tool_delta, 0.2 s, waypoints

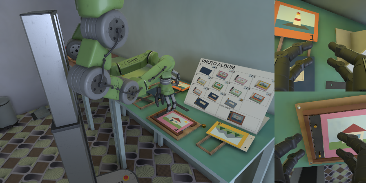R 128 548 869, 1 100 0, 52 0 -86, 67, tips 18 -42 147, 18 41 147, -18 41 147, -18 -41 147. L 229 501 1114, 65 73 21, 61 -33 -72, 29, tips 18 23 146, 18 -22 146, -18 -23 146, -18 23 146. Base. Camera 611, -2 46 89, 100 5 0

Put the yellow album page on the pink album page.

R508518490500500527532t500482500i500519500m500519500r500481500 L500500500500500500501i500500500m500499500r500500500 B500500500
